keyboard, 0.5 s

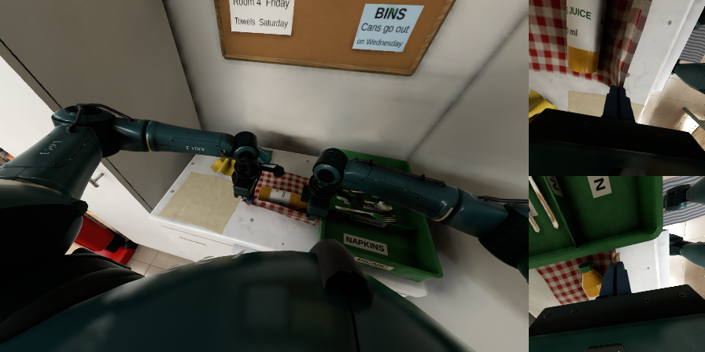R 143 491 271, 1 100 -1, -30 -1 -96, 3. L -45 493 331, 0 100 -3, -28 -3 -96, 3. Base. Camera 582, 0 75 66, 100 0 0

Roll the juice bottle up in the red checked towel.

R> d12 r17 w41 k3 j1 z2 L> d12 r16 w43 k3 j1 z3
